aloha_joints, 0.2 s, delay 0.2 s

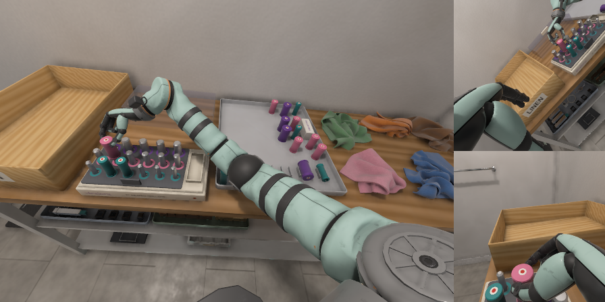R joints 70 11 -13 62 -136 87 169, 614 66 940, -41 63 -66, 84 55 0, 16, tips 13 19 104, 12 58 105, 6 37 56. L joints -24 102 57 99 141 -87 11, 439 432 1094, 0 0 -100, -87 50 0, 81, tips 13 10 103, 18 -89 104, 3 -90 105. Torso joints 182. Base. Head -27 37. Camera 177 -37 1299, 58 -37 -73, -44 -89 9
[-0.411, 1.778, 1.002, 1.731, 2.469, -1.522, 0.189, 1.00, 0.013, 0.010, 0.103, 0.018, -0.089, 0.104, 0.003, -0.090, 0.105, 1.224, 0.195, -0.227, 1.079, -2.369, 1.514, 2.958, 0.20, 0.013, 0.019, 0.104, 0.012, 0.058, 0.105, 0.006, 0.037, 0.056, 0.182, 0.000, 0.000, 0.000, -0.472, 0.642]

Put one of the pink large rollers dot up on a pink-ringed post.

[-0.411, 1.777, 1.002, 1.732, 2.468, -1.523, 0.189, 1.00, 0.013, 0.010, 0.103, 0.018, -0.089, 0.104, 0.003, -0.090, 0.105, 1.191, 0.180, -0.230, 1.051, -2.358, 1.477, 2.919, 0.01, 0.013, 0.023, 0.103, 0.013, 0.053, 0.104, 0.006, 0.037, 0.056, 0.182, 0.000, 0.000, 0.000, -0.471, 0.642]
